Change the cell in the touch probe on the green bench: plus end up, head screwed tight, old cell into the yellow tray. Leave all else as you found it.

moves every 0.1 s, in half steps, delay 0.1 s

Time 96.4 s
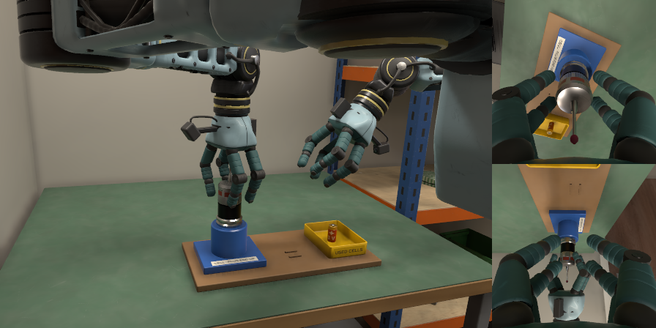C514 R533545420438576479532500405029t519477631i519523631m481523631r481477631e642494416 L495553412500600500429500570043t519530631i519470632m481470631r481530631e463490343

L501500498500346500500t500494500i500507499m500506500r500494500
L501500498500388500500t500488500i500513499m500512500r500488500
L501500498500444500500t500488500i500513500m500512500r500488500
L499498497500522500500t500489500i500512500m500512500r500488500
L499498497500588500500t500495498i500507498m500507498r500493498
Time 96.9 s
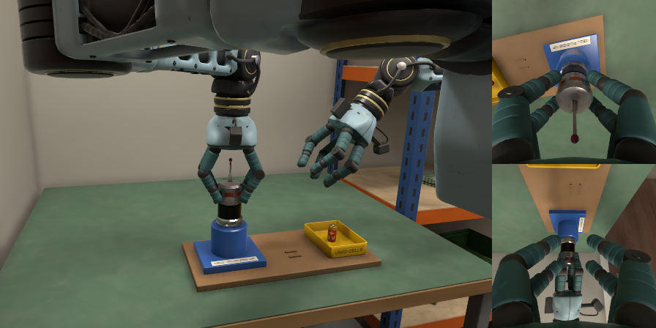C514 R533545420438576479532500405029t519477631i519523631m481523631r481477631e642494416 L495553412500600500401500488024t519520631i519480631m481479631r481521631e463492343

L501498498500634500500t500488494i500519491m500517492r500481491e500490500
L501500498500654500500t500481490i500530483m500529484r500470483
L501498498500660500500t499480490i500532482m500530483r500469483
L501496498500662500500m500529484r500471484
L501496498500662500500
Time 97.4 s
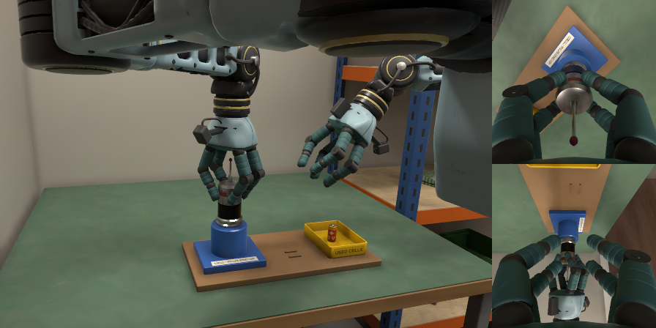C514 R533545420438576479532500405029t519477631i519523631m481523631r481477631e642494416 L495554412500600500421500562016t520516629i519483630m481484630r481516630e463490343

L501496498500664500500t499482492
L501496498502664501500
L501496498502664501500
L501496498502662501500
L501496498500662500500
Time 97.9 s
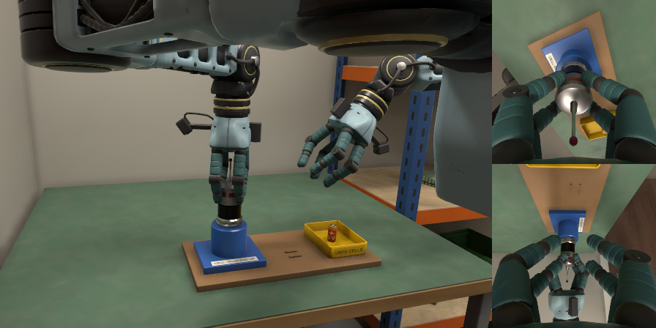C514 R533545420438576479532500405029t519477631i519523631m481523631r481477631e642494416 L495554412500600500521500598016t519516629i519483630m481484630r481516630e463490343

L501496498500662500500
L501496498500664500500
L501496498500664500500
L501496498500664500500e500490500
L501496498500662500500
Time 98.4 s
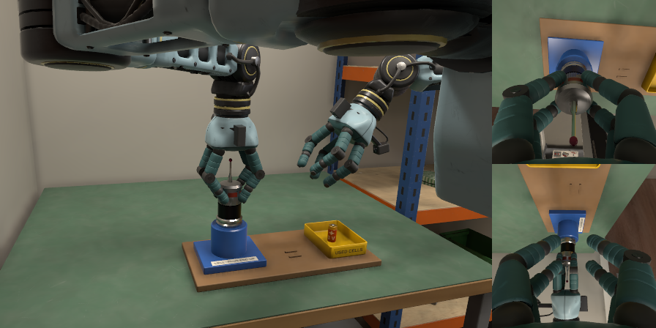C514 R533545420438576479532500405029t519477631i519523631m481523631r481477631e642494416 L495554412500600500597500525016t519516629i519483630m481484630r481516630e463490343

L501496498501662498500
L501496498500662500500
L501496498500664500500
L501496498500664500500
L501496498500656500500t499487494i500524488m500522489r500478489
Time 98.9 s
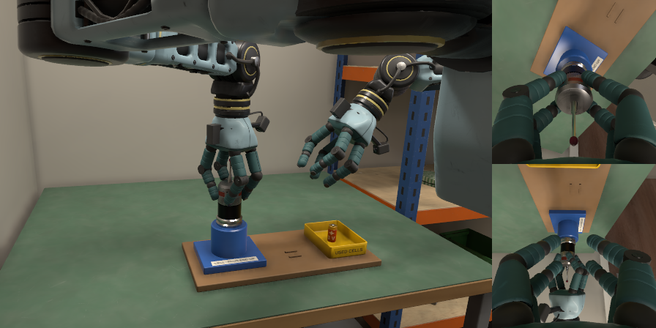C514 R533545420438576479532500405029t519477631i519523631m481523631r481477631e642494416 L495554412500600500565500424016t519516629i519483630m481484630r481516630e463489343

L501496498500614500500t500495498i500509497m500508497r500492497
L501496498500566500500t500501500i500499500m500499500r500501500
Lt500503500i500497500m500497500r500503500
Lt500504500i500495500m500495500r500504500
Lt499511501i500489500m500488501r500511500
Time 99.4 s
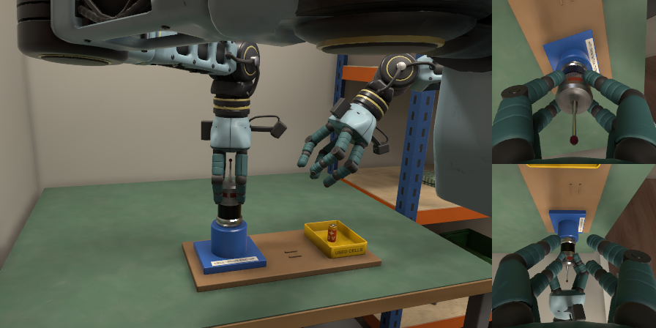C514 R533545420438576479532500405029t519477631i519523631m481523631r481477631e642493416 L495554412500600500499500400021t520518630i519481631m481482630r481519631e463488343

Lt499513501i500488500m500487501r500512500
Lt499508501i500492500m500492501r500508500
Li500497500m500497500
L501500498500492500500
L501500498500454500500
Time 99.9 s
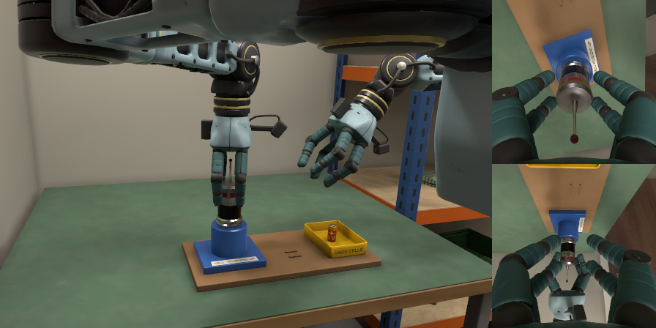C514 R533545420438576479532500405029t519477631i519523631m481523631r481477631e642494416 L495554412500600500498500400044t519530631i519470631m481470631r481530631e463488343

L501500498500408500500
L501498498500372500500
L499498497500354500500e502500504
L499498497500350500500
L499500497500348500500
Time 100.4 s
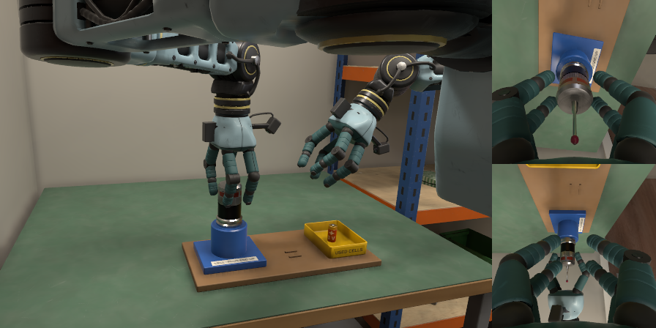C514 R533545420438576479532500405029t519477631i519523631m481523631r481477631e642494416 L495554412500600500553500415044t519530631i519470631m481470631r481530631e463489344

L501498498500346500500
L502498497500346500500
L502498497502346501500
L502500497502346501500
L501500498500346500500e502502501
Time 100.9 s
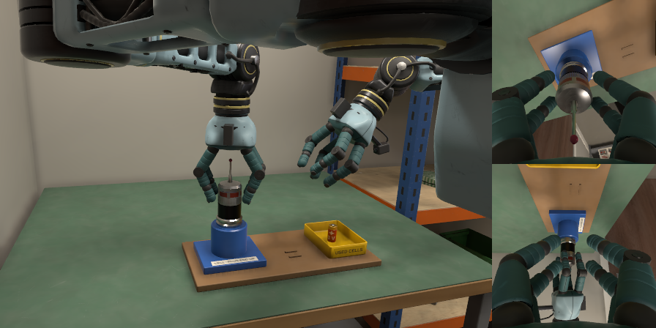C514 R533545420438576479532500405029t519477631i519523631m481523631r481477631e642494416 L495553412500600500600500504044t519530631i519470631m481470631r481530631e463489343

L501500498500346500500
L501498498500346500500
L501500498500346500500
L499498497500346500500
L499498497500346500500
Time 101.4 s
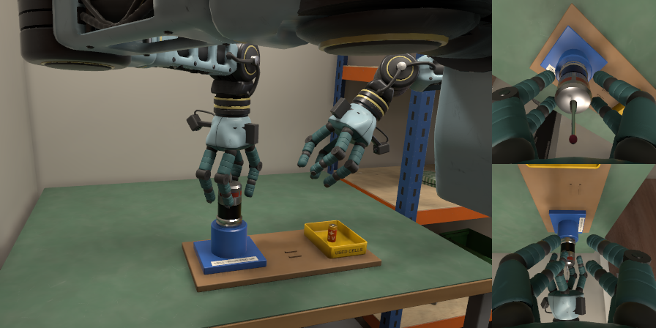C514 R533545420438576479532500405029t519477631i519523631m481523631r481477631e642494416 L495554412500600500546500589044t519530631i519470631m481470631r481530631e463490343

L499498497500346500500e500498500
L501500498500346500500
L501500498500348500500
L501498498500348500500
L501498498500346500500
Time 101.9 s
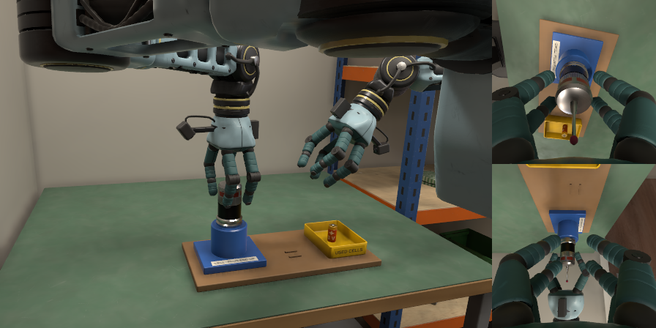C514 R533545420438576479532500405029t519477631i519523631m481523631r481477631e642494416 L495554412500600500446500584044t519530631i519470631m481470631r481530631e463490343

L501498498500354500500t500494500i500506500m500506500r500495500
L501500498500394500500t500488500i500512500m500512500r500489500
L501500498500446500500t500488500r500489500
L501500498500522500500t500488500i500512500m500512500r500489500
L502498497500584500500t500501500i500505500m500505500r500491500
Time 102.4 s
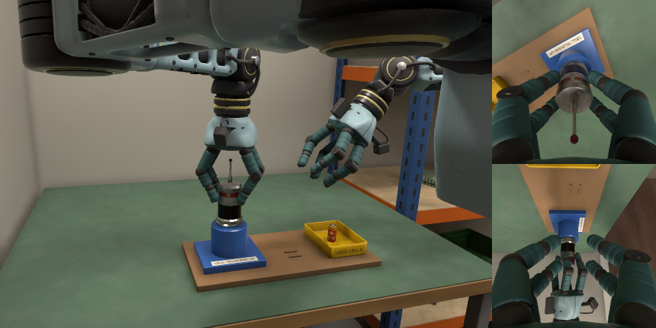C514 R533545420438576479532500405029t519477631i519523631m481523631r481477631e642494416 L495554413500600500401500515026t519521631i519479631m481479631r481522631e463491343

L502498497500628500500i500499500m500499500r500499501
L501500498500646500500t500490496i500513495m500513495r500489496
L499500497500654500500t500480492i500525488m500525488r500476489
L499500497500656500500t500474488i500535481m500534481r500467481
L499498497500656500500t499478490
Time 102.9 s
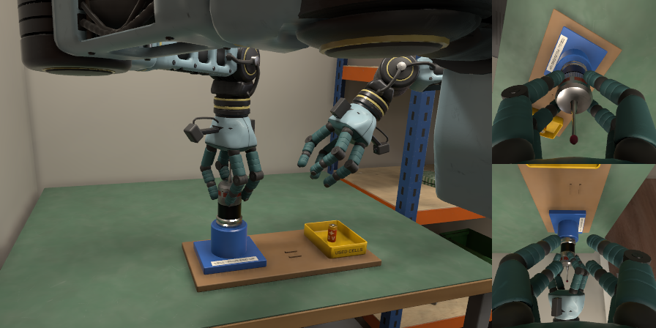C514 R533545420438576479532500405029t519477631i519523631m481523631r481477631e642494416 L495554412500600500438500578019t519517630i519482631m481483631r481517631e463491343

L499498497500656500500e503490507
L499498497502656501500r500470483
L499498497502656501500
L499498497502656501500
L501498498500656500500
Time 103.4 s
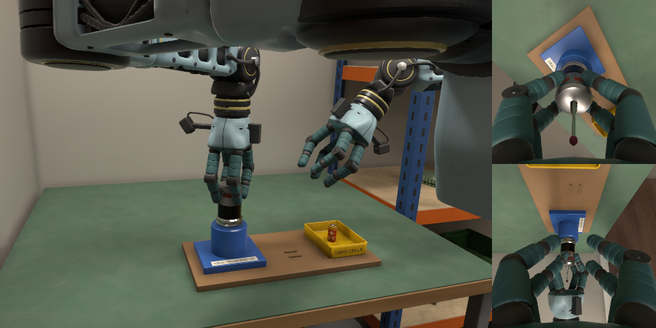C514 R534545420438576479532500405029t519477631i519523631m481523631r481477631e642494416 L495554412500600500539500592017t520516630i519482631m481484630r481516630e463490343

L500498500500656500500
L500498500500654500500
L500498500501654498500
L500498500501656498500
L500498500500656500500
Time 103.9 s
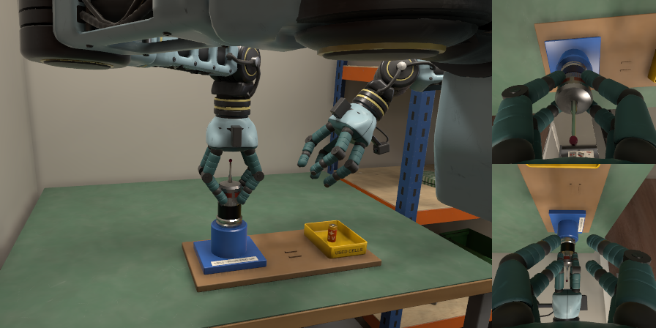C514 R533545420438576479532500405029t519477631i519523631m481523631r481477631e642494416 L495554412500600500599500511017t520516630i519482631m481484630r481516630e463489344

L501498498500648500500
L501498498500608500500
L501498498500564500500
hold
hold
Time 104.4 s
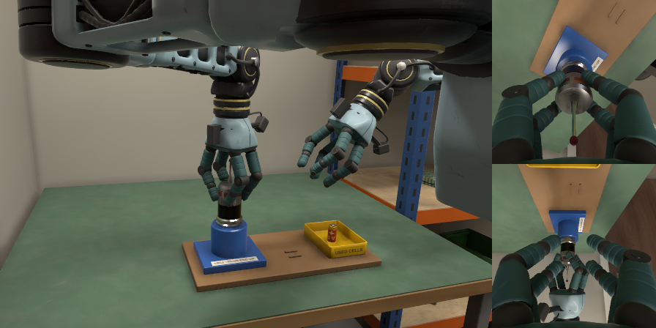C514 R533545420438576479532500405029t519477631i519523631m481523631r481477631e642494416 L495554412500600500573500432017t520516630i519483631m481485630r481516630e463489343

hold
hold
L503498499500516500500i501533481m501531482r501469482
L503498499500534500500e502492501
L503498499500550500500
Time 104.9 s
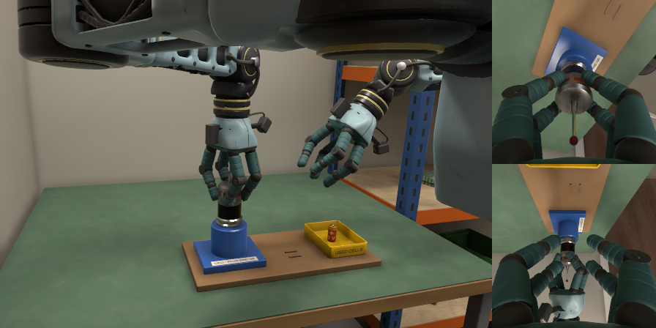C514 R533545420438576479532500405029t519477631i519523631m481523631r481477631e642494416 L495554412500600500568500426017t520516630i519482631m481485630r481516630e463489343

L503498499500556500500
L503498499500558500500
L503498499500556500500t498480491i501533481m501530483r501469482
L503498499500542500500
hold
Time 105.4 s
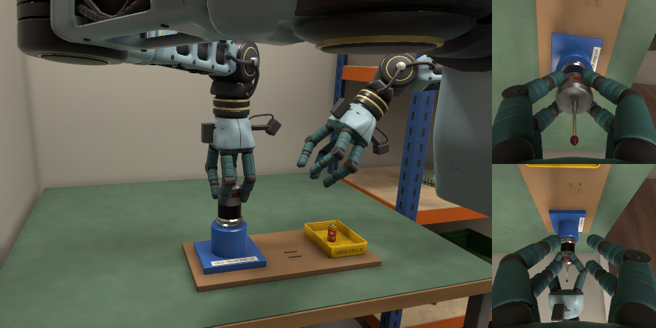C514 R533545420439576479532500405029t519477631i519523631m481523631r481477631e642493416 L495554412500600500537500407017t520516630i519482631m481486630r481516630e463488344

hold
Li501534481m501528484r501469482
Lt498479490i500533482m500529483r500470483
hold
L504496498500504500500
L504496498500510500500
L504496498500516500500
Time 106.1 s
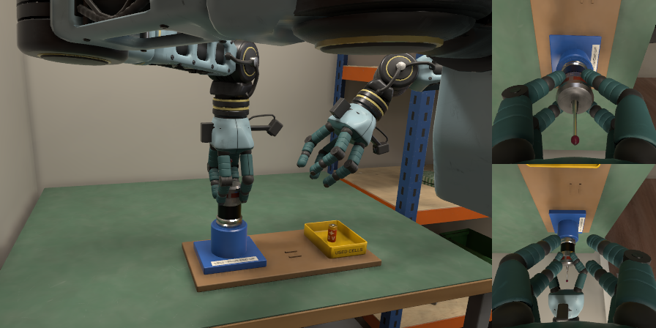C514 R533545420439576479532500405029t519477631i519523631m481523631r481477631e642493416 L495554412500600500531500405017t521515630i519482631m481487630r481516630e463488344

hold
hold
hold
hold
Lt497480491i500532483m500527484r500471484
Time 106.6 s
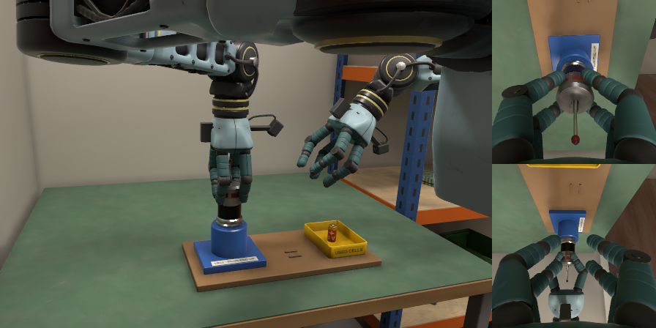C514 R533545420439576479532500405029t519477631i519523631m481523631r481477631e642493416 L495554413500600500526500403017t522515630i519482631m481487630r481515630e463488343

Lt497488495i500522490m500516491r500482491
Lt498507501i500499499m500494500r500504500
Lt498521501i500482500m500477501r500520501
Lt498524501i500479500m500474501r500523501
Lt497520500i500480500m500475500r500524500
Lt498507500i500490500m500489500r500511500
Lt499501500i500497500m500497500r500503500
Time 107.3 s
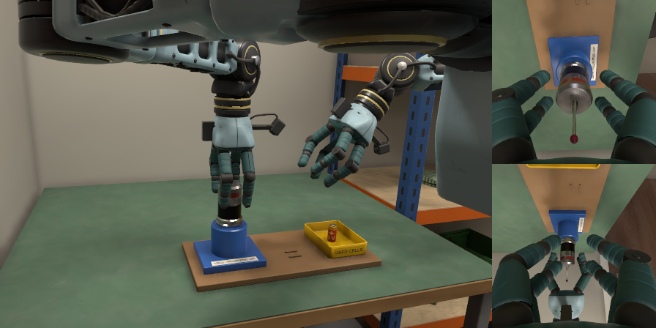C514 R534545420438576479532500405029t519477631i519523631m481523631r481477631e642493416 L495554412500600500525500403061t519539631i519462631m481462631r481538631e463488344

Lr500498500
Lt500499500i500501500
Lm500501500
L502492497
L501480498
L501454498
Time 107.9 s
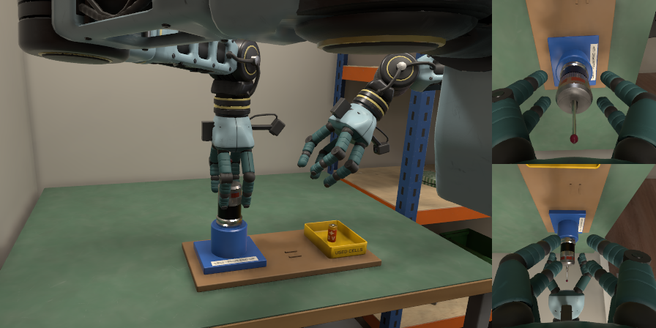C514 R533545420438576479532500405029t519477631i519523631m481523631r481477631e642493416 L495553412500600500525500403061t518538631i519462631m481462631r481538631e463488344

L499426497
L499402497
L500390496
L499398490
L497416479
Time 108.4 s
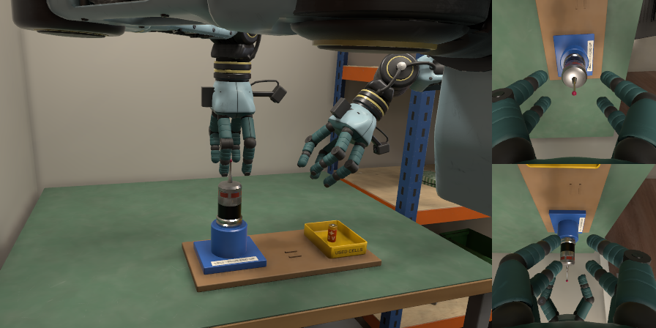C514 R533545420438576479532500405029t519477631i519523631m481523631r481477631e642493416 L495538412500600501525501403061t518538631i519462631m481462631r481538631e462483343

L489440458
L482460435
L477474412
L475478404
L479484416
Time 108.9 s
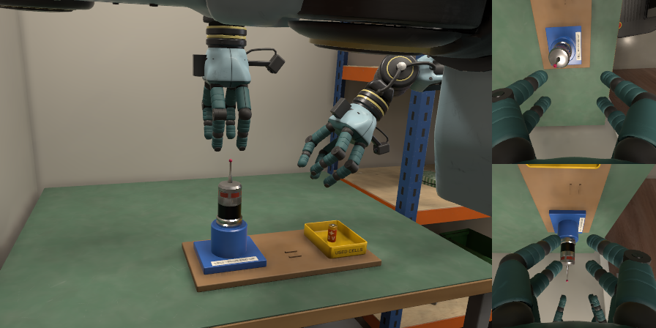C514 R533545420438576479532500405029t519477631i519523631m481523631r481477631e642494416 L492527402500600501525501403061t518538631i519462631m481462631r481538631e457478336

L484490438
L492494464
hold
hold
hold
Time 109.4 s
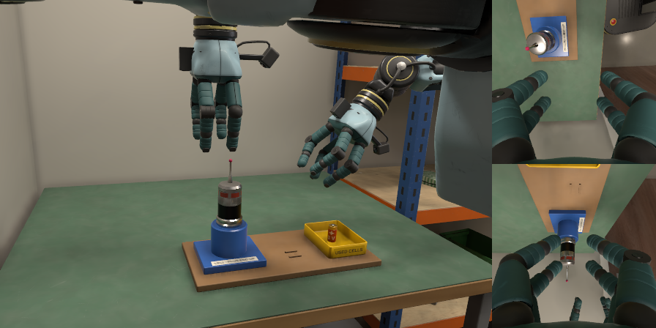C514 R533545420438576479532500405029t519477631i519523631m481523631r481477631e642494416 L489525393500600501525501403061t518538631i519462631m481462631r481538631e453478326

hold
hold
hold
hold
hold
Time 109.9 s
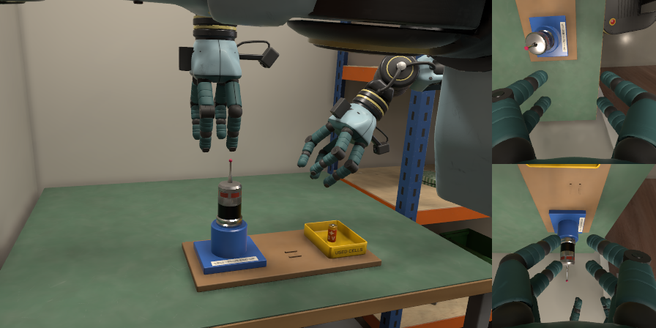C514 R533545420438576479532500405029t519477631i519523631m481523631r481477631e642493416 L489525392500600500525500403061t518538631i519462631m481462631r481538631e453478326

hold
hold
hold
hold
hold
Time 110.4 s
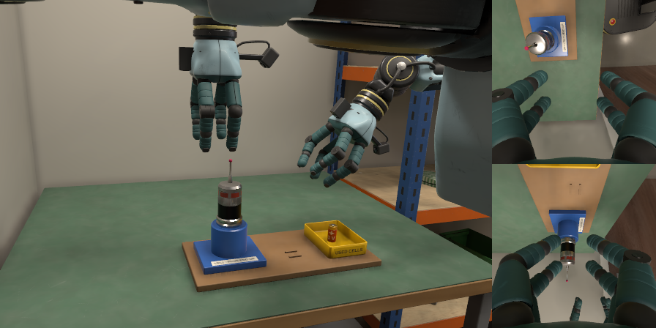C514 R533545420438576479532500405029t519477631i519523631m481523631r481477631e642493416 L489525392500600500525500403061t518538631i519462631m481462631r481538631e453478326

done
